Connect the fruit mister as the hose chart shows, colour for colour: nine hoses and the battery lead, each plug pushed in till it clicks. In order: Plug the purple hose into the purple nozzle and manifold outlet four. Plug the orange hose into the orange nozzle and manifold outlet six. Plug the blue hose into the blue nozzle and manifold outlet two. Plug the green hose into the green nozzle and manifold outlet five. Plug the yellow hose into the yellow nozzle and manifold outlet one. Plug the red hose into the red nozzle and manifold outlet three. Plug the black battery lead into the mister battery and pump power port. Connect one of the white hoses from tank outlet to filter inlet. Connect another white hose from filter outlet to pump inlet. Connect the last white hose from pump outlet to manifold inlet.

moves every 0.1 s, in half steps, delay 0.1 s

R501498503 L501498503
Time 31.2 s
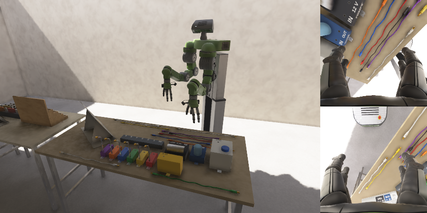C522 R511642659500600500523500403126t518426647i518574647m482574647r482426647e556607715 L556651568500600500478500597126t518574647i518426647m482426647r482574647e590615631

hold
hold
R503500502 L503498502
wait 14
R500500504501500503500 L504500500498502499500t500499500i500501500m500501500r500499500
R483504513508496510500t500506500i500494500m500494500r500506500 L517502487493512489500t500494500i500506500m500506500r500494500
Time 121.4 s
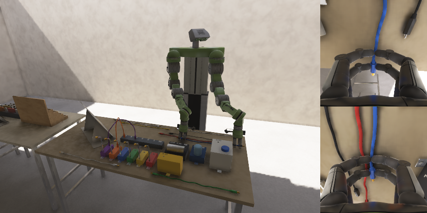C522 R538704573493600502470500405000t519488630i518503630m482509630r482485630e534628648 L634697537507600498532500595000t518509630i518494630m482488630r482512629e625635616

R507454500t500519487 L496434537495500497500
R511442502501500505500m500472477r500530478e510480492 L504434563485498493500
R513436501503500511500e516474486 L511436586476496490500e491544607
R513434498506500518500e525466475 L517446599472496485500e491552626
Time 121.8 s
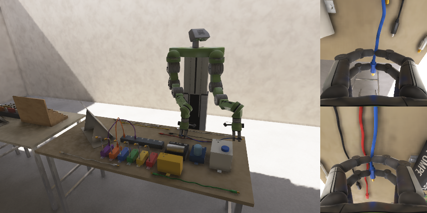C522 R540696573492600502470500405000t519489630i518504631m482509630r482485631e535625648 L634686543509599492531505595000t518509630i518494630m482488630r482512629e624637624

R513440498508502526500 L520452599468496483500e490548628
R512444496509500527500 L518458586472496485500e492534617
R511452497509500524500 L515466575477496488500e495524597
R508458498506500520500 L512472561485498491500e497516573
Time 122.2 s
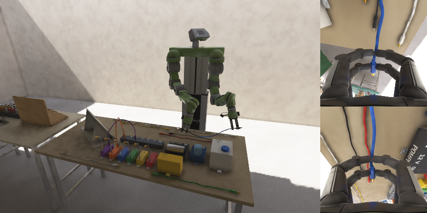C522 R542682572475596508470500405000t519488630i518503630m482509630r482485631e542616642 L638674564521593469530525592000t518509630i518494630m482488630r482512629e622648656

R507468500505500515500 L510480548488498493500
R502478501504500509500 L506486529
R499490502 L501494514
hold
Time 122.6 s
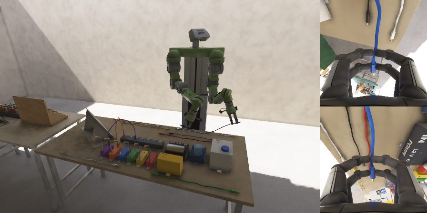C522 R543676572466593511470500405000t519488631i518503630m482509630r482485631e544612639 L640670572524589462530530590000t518509630i518494630m482488630r482512629e622650664

hold
hold
hold
L500496504
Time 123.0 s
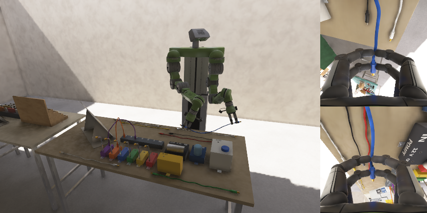C522 R543677572466593511470500405000t519488631i518503630m482509630r482485631e544612639 L640670572525589462530530591000t518509630i518494630m482488630r482512629e622650664

hold
hold
L498498503
hold
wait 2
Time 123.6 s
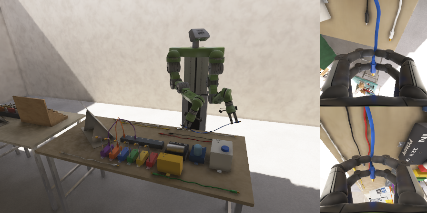C522 R543677572466593511470500405000t519488631i518503630m482509630r482485631e544613639 L640670572525589462530530591000t518509630i518494630m482488630r482512629e622649664

B501495500
B504488500
B506478500
B509470500
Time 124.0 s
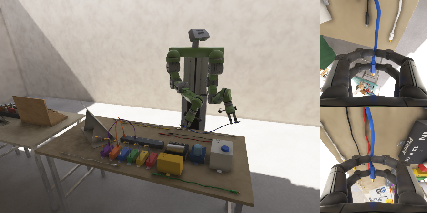C522 R539676572465593511470500405000t519488631i518503630m482509630r482485631e540613640 L636670572524589462530530591000t518509630i518494630m482488630r482512629e617649664

Rt499520485 B511461500
B513454500
Ri500471475 B515447500
Rr500531478 B517441500
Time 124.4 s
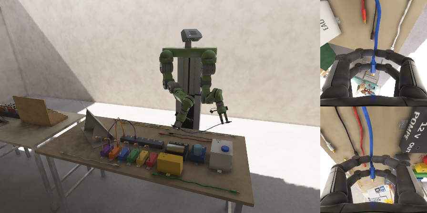C522 R519677572466593511470500405000t519488632i518503631m482509630r482485631e520613640 L616670573525589462530530591000t518509630i518494630m482488630r482512629e598649665

Rt500520484 B518437499
B518434499
Rm500471477 B519431500
B520430500
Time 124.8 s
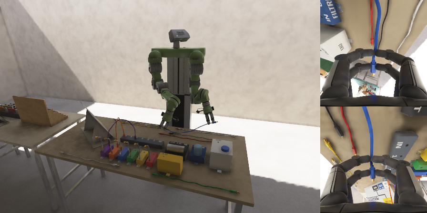C522 R491677574466593511470500405000t519487632i518503631m482509631r482485631e492613641 L588670574525589462530530591000t518509630i518494630m482488630r482512629e570649666

Rt499521484 B520430500
Rr500531477 B520431499
B519433500
B518437500
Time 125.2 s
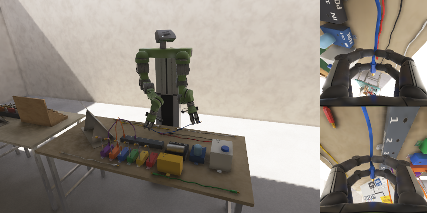C522 R461677575466593511469500405000t519488632i518503631m482509631r482485631e462612642 L557670575525589462530530591000t518509630i518494630m482488630r482512629e540649667

B516442500
B515448500
B512455500
B510462500
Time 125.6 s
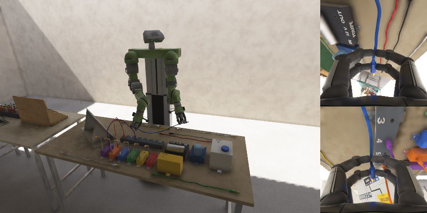C522 R437677576466593511470500405000t519487632i518503631m482509631r482485631e439613643 L534670576525589462530530591000t518509630i518494630m482488630r482512629e517649668

B508471499
B506480499
B504489500
hold
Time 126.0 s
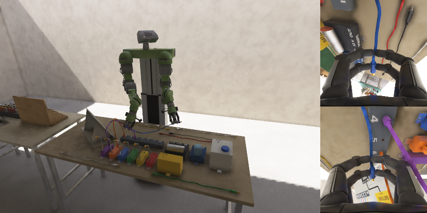C522 R427677576466593511469500405000t518487632i518503631m482509631r482485631e430613644 L524670576525589462531530590000t518509630i518494630m482488630r482512629e508649668

hold
hold
hold
hold
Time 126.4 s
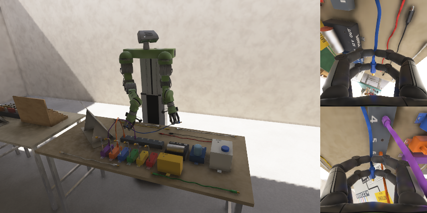C522 R428677576465593511469500405000t518487632i518503631m482509631r482485631e429613643 L525670576524589462530530591000t518509630i518494630m482488630r482512629e507649668

hold
hold
hold
hold
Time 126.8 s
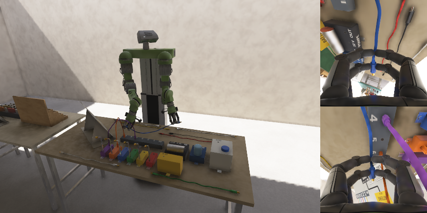C522 R428677576466593511469500405000t518487632i518503631m482509631r482485631e429613643 L524670576525589462530530590000t518509630i518494630m482488630r482512629e507649668

hold
hold
hold
R499498506 L496496502497498501500
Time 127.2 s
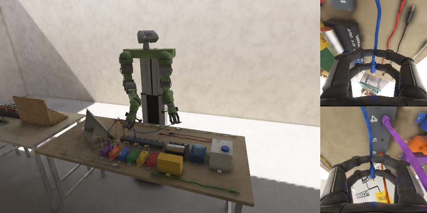C522 R428677576466593511469500405000t518487632i518503631m482509631r482485631e429613643 L525670576524589462530530591000t518509630i518494630m482488630r482512629e507649668

R499498521498500496500 L484488495490490505500
R500500535496502488500e485524540 L470478488478478510500
R497500547489510472500e466534564 L458468484467470515500
R494496548480516455500e450538582 L450464482460466520500
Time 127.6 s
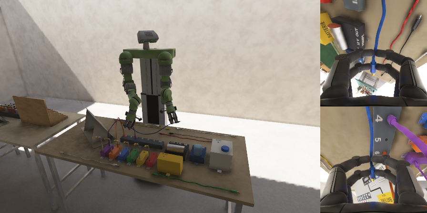C522 R428677581475596508467499406000t518487632i518503631m482509631r482485631e426617652 L520666573524585454516544589000t518509630i518494630m482488630r482512629e507650670

R492490547473520448500m500471476 L447464479452468525500
R493488542468522448500 L449468480451470526500t500482487
R493478526464524452500 L453468481450474528500
R491472511460526457500i500471475 L455470482448480532500
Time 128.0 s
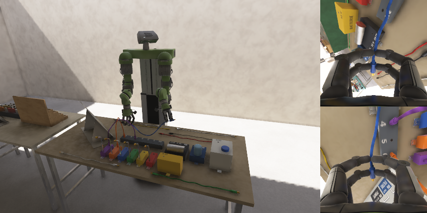C522 R428674589510599486452493413000t518487632i518503631m482509631r482485631e415625673 L509659568523570432487571569000t518509630i518494630m482488630r482512629e507653676

R490472497458528461500 L455474482447486533500
R490476489456528464500 L458474481449488534500
R489480484451530468500 L456474480448494536500
R486486480449530472500 L455476482448498539500
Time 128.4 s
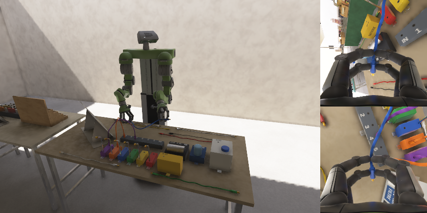C522 R426668585528584453432483429000t518487633i518503631m482509631r482485631e412632690 L500653562516546412462585537000t518509630i518493631m482488630r482512629e510655685

R486492477448528473500 L455478482450504540500
R484496476446528477500 L455478482452508541500
R480498476444530477500t500522482 L453480481453514542500
R477500479445532478500 L450486482456520541500
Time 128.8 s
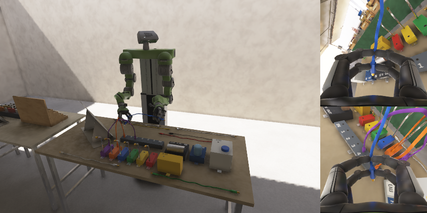C522 R423666579528555421416475453000t518487633i518503630m482509631r482485631e413640705 L490647558502516401438578512000t518508630i518494631m482488630r482512629e512657690

R472500485446532481500r500531477 L448502485461526542500
R469496490446534481500 L445520490467534543500
R465494495447536479500t501522483 L442536495477542542500
R463492499451540480500 L446546500485544540500
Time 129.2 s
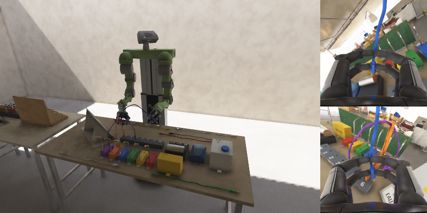C522 R416663576512518402404476484000t518487633i518502630m482509631r482485631e414647714 L477649555478491403420558512000t518509630i518494630m482488630r482512629e511659690

R461492502459542479500 L456548503495544535500e485478482
R463488503466544479500t500522482 L456550506507546530500
R460482504480548479500 L460552504518546528500
R454482507499552478500 L464554501528546524500
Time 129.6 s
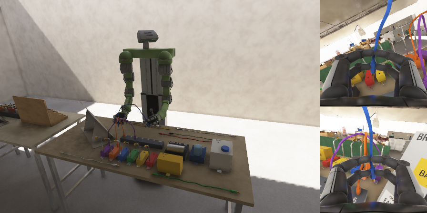C522 R407660576482496402402492518000t518487633i518503631m482509631r482486631e412641712 L467659556453485413416537539000t518509630i518494630m482488629r482512629e509656685

R450480509510544480500e499448478 L468554499537544520500e492494474
R449482511511530486500 L471556498543540517500
R454482510507516492500e501492503 L474552496542534516500
R467486508504508498500e500504507 L480542495537528513500
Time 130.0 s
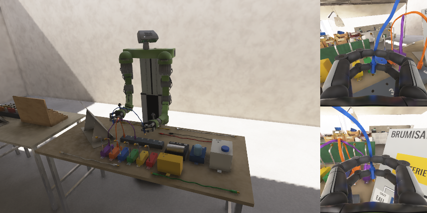C522 R396656578460504408408500540000t518487632i518503631m482509631r482486631e412634710 L459671556431498428428511569000t518509630i518494630m482488629r482512629e507655677

R482492506 L488526497525520508500
L496510500
L499502502503502499500
L501496503501500498500
